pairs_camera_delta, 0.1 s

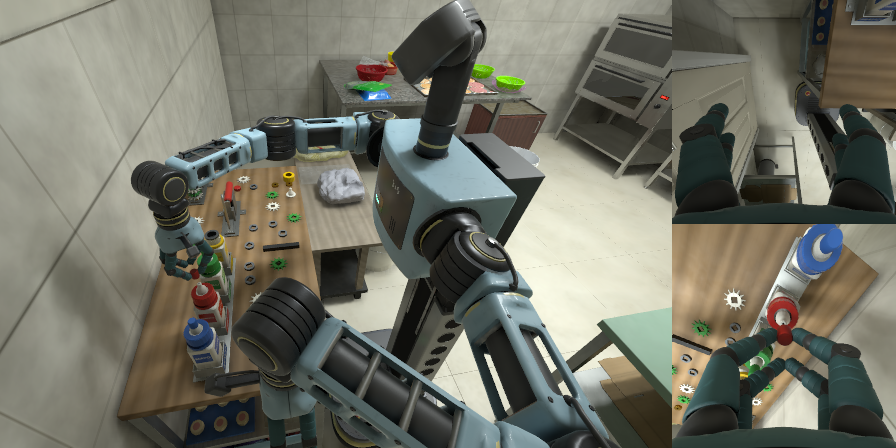R -323 95 682, -7 75 66, -75 39 -53, 12, tips 19 -13 131, 19 15 131, -19 8 129, -19 -5 129. L -63 260 439, -4 75 67, -18 -66 73, 112, tips 19 66 131, 19 -66 131, -19 -66 131, -19 66 131. Base. Camera 1628, 5 -75 -66

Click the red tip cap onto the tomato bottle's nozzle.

R: position x=-1 y=+11 z=+10 rotation rx=-0.3 ry=+0.1 rz=-0.2 grip=-12 thumb thumb_x=+0 thumb_y=+7 thumb_z=-2 index index_x=+0 index_y=-12 index_z=-4 middle middle_x=+0 middle_y=-3 middle_z=-1 ring ring_x=+0 ring_y=+3 ring_z=-2 | L: position x=+0 y=+0 z=+0 | base forward=+0 left=+0 turn_left=+0.0
